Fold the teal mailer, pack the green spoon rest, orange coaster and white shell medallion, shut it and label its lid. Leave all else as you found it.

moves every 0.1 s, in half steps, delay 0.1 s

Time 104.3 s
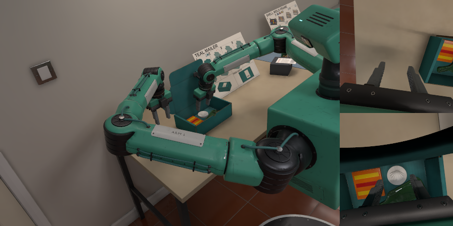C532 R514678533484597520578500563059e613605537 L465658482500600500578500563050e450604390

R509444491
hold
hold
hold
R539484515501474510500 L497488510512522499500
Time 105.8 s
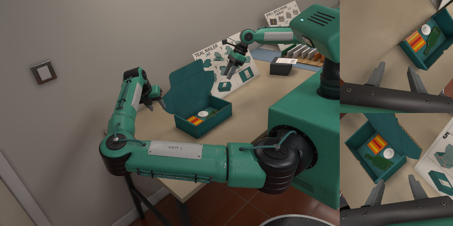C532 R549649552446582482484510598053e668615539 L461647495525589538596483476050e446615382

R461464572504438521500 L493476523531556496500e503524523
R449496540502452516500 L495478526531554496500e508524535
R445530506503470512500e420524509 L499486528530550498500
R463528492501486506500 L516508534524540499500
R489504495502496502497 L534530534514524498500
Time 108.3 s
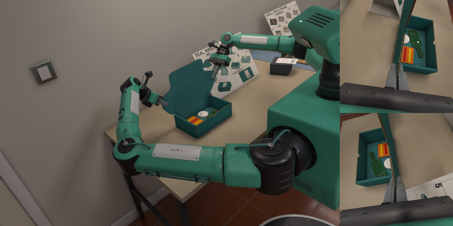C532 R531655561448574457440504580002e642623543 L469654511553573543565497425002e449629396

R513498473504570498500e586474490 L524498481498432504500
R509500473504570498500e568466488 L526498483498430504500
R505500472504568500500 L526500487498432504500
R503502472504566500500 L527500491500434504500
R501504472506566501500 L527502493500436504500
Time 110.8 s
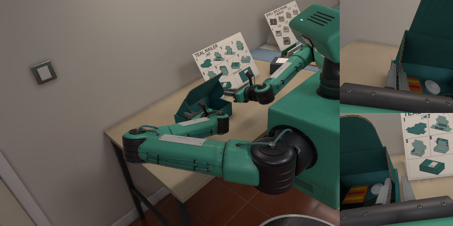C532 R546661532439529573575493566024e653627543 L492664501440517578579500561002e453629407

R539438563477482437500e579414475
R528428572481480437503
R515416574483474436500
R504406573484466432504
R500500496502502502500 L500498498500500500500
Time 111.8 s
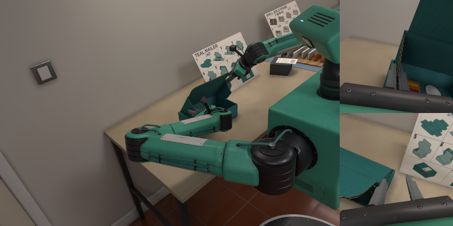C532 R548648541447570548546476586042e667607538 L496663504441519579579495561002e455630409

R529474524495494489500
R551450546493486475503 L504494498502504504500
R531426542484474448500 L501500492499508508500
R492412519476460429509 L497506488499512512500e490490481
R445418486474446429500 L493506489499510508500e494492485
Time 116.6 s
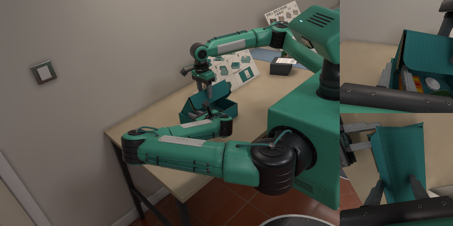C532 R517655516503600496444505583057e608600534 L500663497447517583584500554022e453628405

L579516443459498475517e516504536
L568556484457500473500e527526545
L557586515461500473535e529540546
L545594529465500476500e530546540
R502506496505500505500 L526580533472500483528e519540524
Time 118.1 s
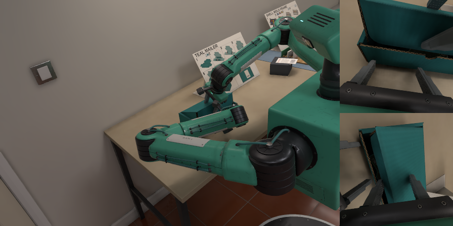C532 R521668511476590535450457575057e614597535 L520686494459566563584500555091e461639418

R512500483450500466500
R512506481451500470517e485534504
R508508485459500475500e482532502
R505510491470498480500
R503516492481498488500
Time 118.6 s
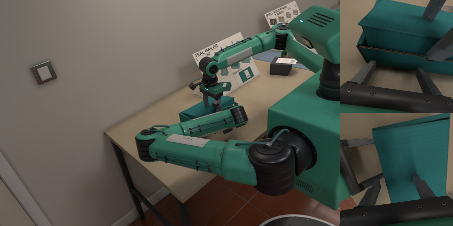C532 R523669508501600497445503583074e611603536 L520686494459566563584500555091e461639418

R503522494491500495500
R502526496496500498500
R500522498 L504484480498500500500
R500518498 L512462451494500497500
R504500500 L501438436489500493493e481462474
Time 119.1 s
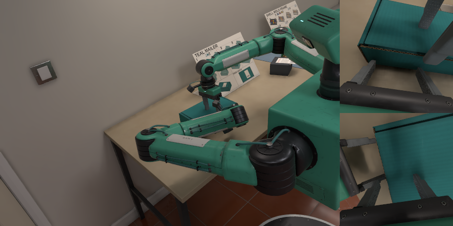C532 R524672507507599490445512582074e609607536 L520685493459566562584500555091e461638418

R505470505 L478422443483500490500e465448452
R519442528502500500495 L460410449479500488476e460438433
R539430561509500507500e520476502 L455406450478500485500e462438427
R555434585513500510460e577468511 L468424460483500490484
R560440594513500512460 L486462480
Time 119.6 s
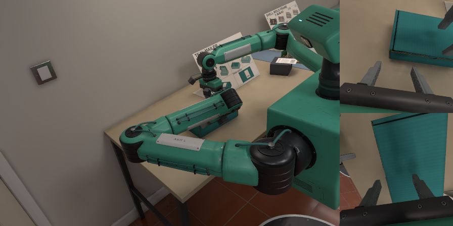C532 R527663514506600493444509583069e616603537 L514665478466579552584500555067e452625405

R546450576511500509460
R520478535506500503471
hold
hold
R502498496
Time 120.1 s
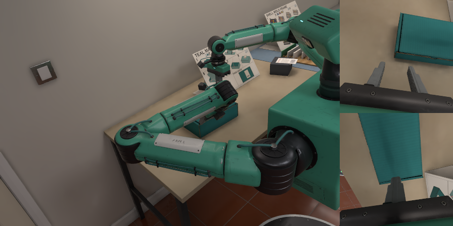C532 R536654529500600500444500583000e629599539 L512660476467581549584501555050e451622401

hold
hold
L502498498500500498500
hold
hold
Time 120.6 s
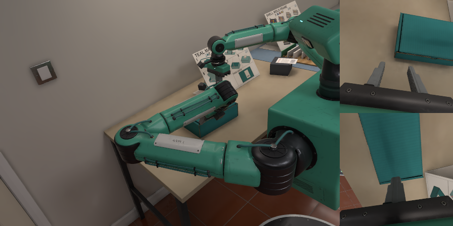C532 R536654529500600500444500583000e629599539 L512660476468581549584500555050e451622401

L500500500
R508498503 L500498504498504502500
R546500523509498507500 L493490521490524503500
R587500546518496514510e610506507 L489482541479544506493
R610498557520496516506e635512502 L490478551475554507500
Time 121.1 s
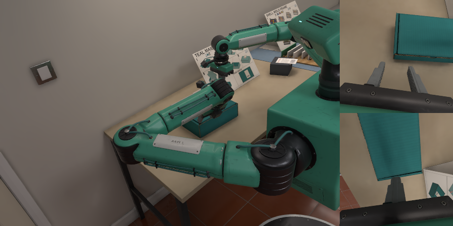C532 R542654532497600505443494582000e634599539 L511659479473583548590504544050e451621401

R612498557520494516500e638518492 L490476553475558507487
R608500557522494517500 L486478553475558505500
R606500557522496517507 L484478552475558505493
R606500557522496515500 L486478551475558507500
R608500557522496515500 L486478551475558507493
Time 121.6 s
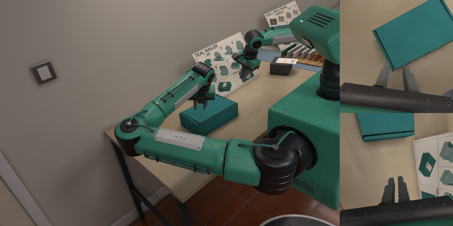C532 R572654549480595524443469576008e672605536 L507653494490593536599514490029e452616403

R608500557522496517500 L486478551475558507500
R608500557522496517505 L484478550477558505492
R608500557522494515500 L484478550477558505500
R606498557522494515500 L484478550475558507495
R606498557522496517500 L486478551475558509500e554472569
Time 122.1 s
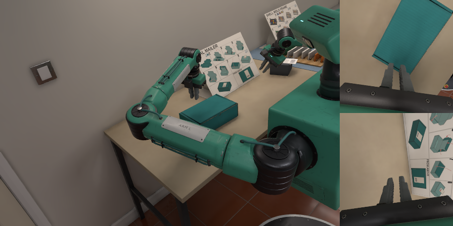C532 R601655565465584541446446564013e706620519 L503648508499599515578510438008e460613417

R606498557522496517504 L486480547479552508492
R606498557522496517500e563544413 L491486527487532505500
R606498557522496517503e554546416 L495496507496512502500
R604498554522496517500e541544424
R604500554522496515500
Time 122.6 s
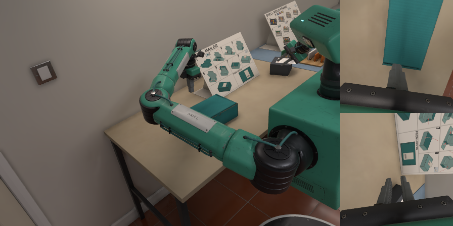C532 R630655581451568555453426549020e727632495 L501645516498600502555503416000e470608430

R606500557522494517500
R606498557522494517505e515532455
R608498557522496517500e508540467
R606498557522496517505e500544480
R608498557524496515500e493548493
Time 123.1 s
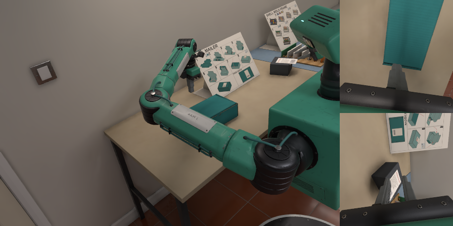C532 R659656597439547564464412531030e733642480 L501645516498600502555503416000e470608430

R600498554522496515500e485550504
R561498531515498510500
R519496508
hold
hold
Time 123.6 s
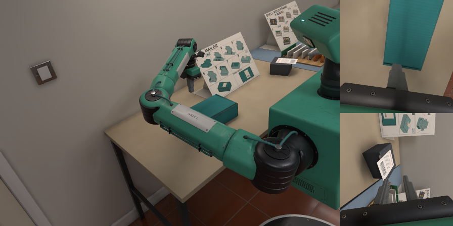C532 R676656606434533567472406518030e731652479 L501645517498600502555503416000e470608429

hold
hold
hold
R498496496 L498498496
hold
R498496496
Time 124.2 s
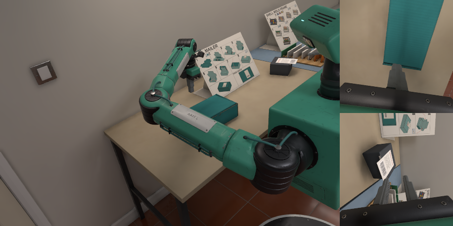C532 R676656606434533567472406519030e731652479 L501645516498600502555503416000e470608429

hold
hold
R495532507
R492566519
R487574527500498500500
R481562528
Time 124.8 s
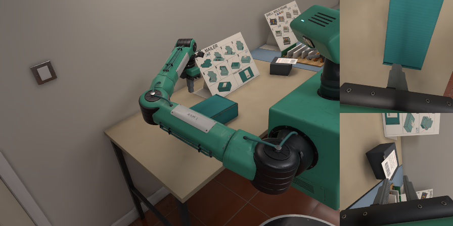C532 R674663608434533567472406519030e730653480 L501645516498600502555503416000e470608429

R474538531
R466518532500500498500 L498498496
R464506532
R468504529
R482500516
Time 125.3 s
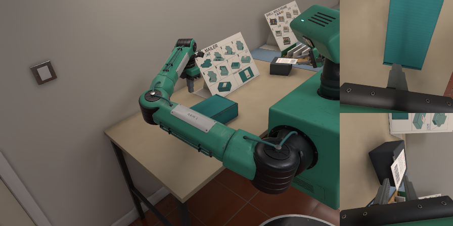C532 R667673617433534567471406518030e726652490 L501645516498600502555503416000e470608429

hold
hold
hold
R498496496
R498496496500500500470
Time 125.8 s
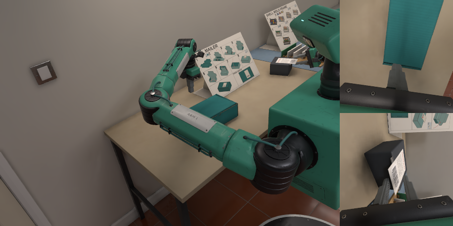C532 R665674620434534567471406518030e724651493 L501645516498600502555503416000e470608429

hold
hold
hold
hold
hold
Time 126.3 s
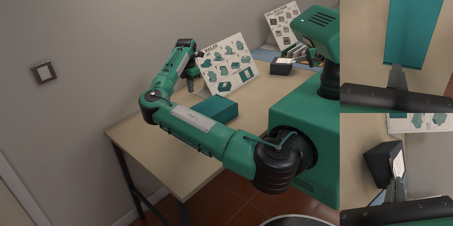C532 R664673620433533567471406518000e724651493 L501645516498600502555503416000e470608429

hold
hold
R500490496
R503470494
R505444489
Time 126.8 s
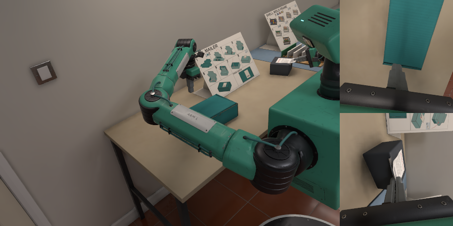C532 R665673620433533567472406519000e725651493 L501645516498600502555503416000e470608429

R510428483
R491430471500502500500
R461448455500504500500
R434468442500506500500
R421484436500506500500
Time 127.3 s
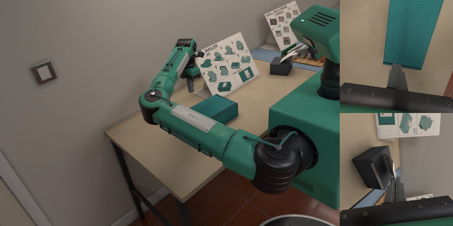C532 R662658614435534568471406519000e728646488 L501645516498600502555503416000e470608429

R413494435502506500500e512474487
R413498435500506500500e507478495
R413498435500508500500e502484502
R413496435500508500500e495498511
R411498435500506502500e488516519
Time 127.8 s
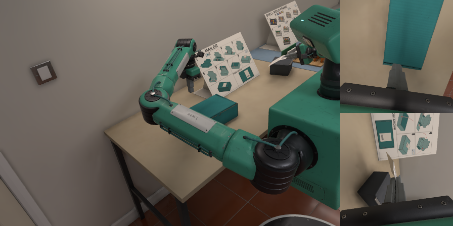C532 R640656597440534572472406521000e731641485 L501645516498600502555503416000e470608429

R413498437500506502500
R413496435500508500500e481492538
R413496435500508500500e480462550
R413496435500508500500e475442561
R413498435500506500500e463432572
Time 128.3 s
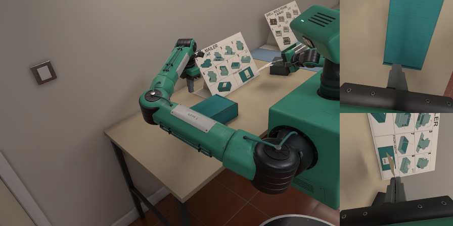C532 R616656580445534576474406523000e727640492 L501645516498600502555503416000e470608429

R413496435500506500500
R413498435500508500500
R413498435500508500500
R413498435500506500500
R413498435500506500500
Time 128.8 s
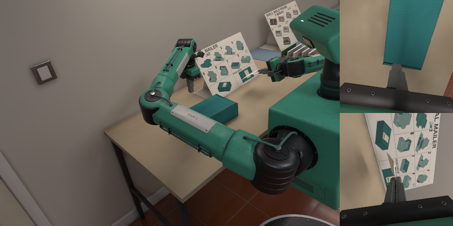C532 R592656563450534580475406524000e712624514 L501645516498600502555503416000e470608429

R411498435500508500500
R411498435500508500500e347454583
R413498435500508500500e341460568
R415496436500508500500e335470551
R413498435500508500500e336480539
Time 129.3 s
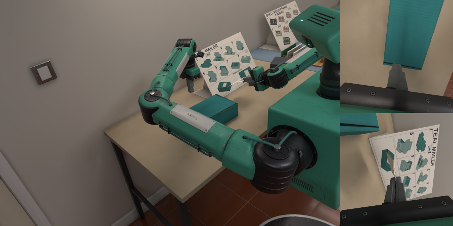C532 R569656547455534583478406526000e675612536 L501645516498600502555503416000e470608429

R411498435500506500500e336482523
R411498435500506498500e336480507
R413496435500508498500e342486494 L506496515
R413498435500508500500e353500485 L517492548
R415500438500508500500e362510476 L526490573
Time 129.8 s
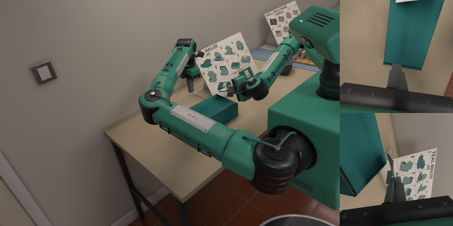C532 R545656530461534586479406528000e631606541 L501645518498600502555503416000e471608431

R415498438500506500500e367508464 L529488582498498500500
R435498450500504500500e403498467 L521490561
R469496474e452492478 L511494525
R493496491
L500498498
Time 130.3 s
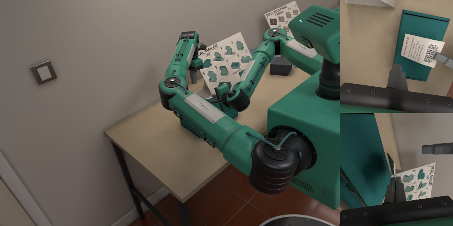C532 R527656517466534588480406529000e603606534 L506643534499600501556501417000e487606444

hold
hold
hold
R502500500
hold
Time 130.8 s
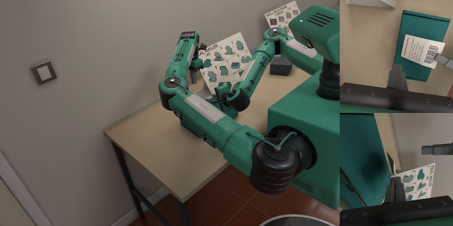C532 R527656517466534587480406529000e603606534 L506643534498600501556502417000e487606444

hold
hold
R505520491e489500495
R510540485500498500500e483494492 L507504495
R510546485498498500500e485504494 L531536479
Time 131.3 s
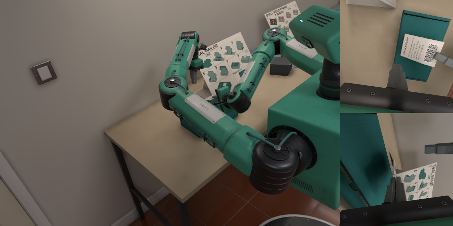C532 R528660516465534587480406529000e603606534 L506643534498600501556502417000e487606444

R508542487496498498500 L557574464
R507540489496500496500 L565590459
R507534489496500498500 L561588461
R505520493 L542576471e487536492
L522562480500498498500e491530495
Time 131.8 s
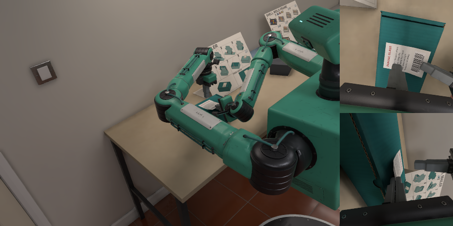C532 R530670513465537586478408531000e600610533 L520663526498600501555502417000e481616442

L509552489
R500498498500500500516 L505548491
L503528494
R500498498
hold
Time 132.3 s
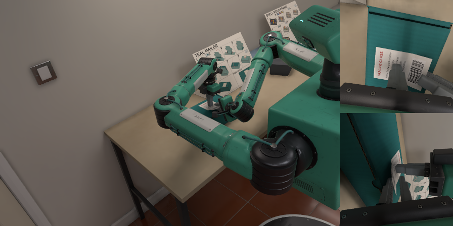C532 R530669513465536586479407530014e600610533 L522672524499600503556503417000e479622441

hold
hold
hold
hold
R505506493
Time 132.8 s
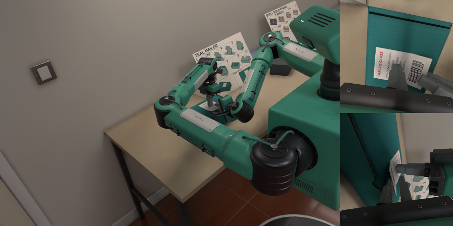C532 R530669513465535587479407530014e599610533 L522672524499600502556503417000e479622441

R523492476e500484498
R545478463495500495500e499448490
R565464481483500488500e541410497
R572450519470500480506e609408517
R580450554459502471500e667434532
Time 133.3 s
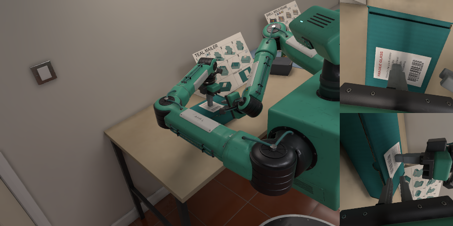C532 R539664510467544583474411537016e602600531 L522672524499600502556503417000e479622441

R584450576452502466509e700462529
R581450584448500466500e696482513
R574452577451500470509 L502514496
R545470546470500482500 L503502492
R515488514 L505490489
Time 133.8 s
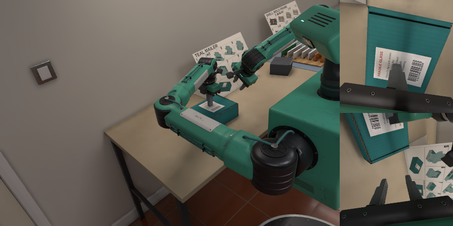C532 R560651530485581556453444569040e649590536 L522672524498600502556503417000e479622441

L503488490
R498496496 L501490494500500500540
L500494496500500500540
L500496498500500500536
hold
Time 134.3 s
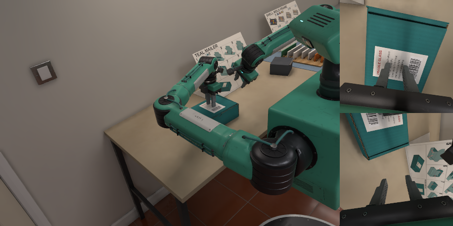C532 R561651530486583555452446569040e653591536 L523671523499600501556502417038e479621440

hold
hold
L500502496
L500514498
L500526498
L500520498
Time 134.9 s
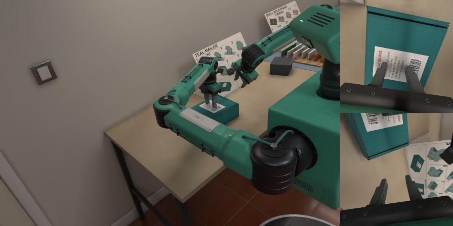C532 R561651530486582555452446569040e652591536 L523672523499600501556502417042e479622440

L500518498
L498506498
L498492498
L500488498
L500490496502500502540
